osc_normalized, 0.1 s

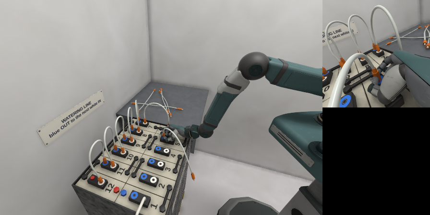R 293 627 883, -25 83 -49, 95 31 4, 0, tips 20 37 104, 19 58 108, 7 45 63. Base. Camera -321 679 1479, 84 -7 -54, -8 -100 -1

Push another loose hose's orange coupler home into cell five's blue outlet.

[0.000, 0.000, 0.003, 0.000, 0.000, 0.000, 1.00, 0.000, 0.000, 0.000, 0.000, 0.000, 0.000, 0.000, 0.000, 0.000, 0.000, 0.000, 0.000]
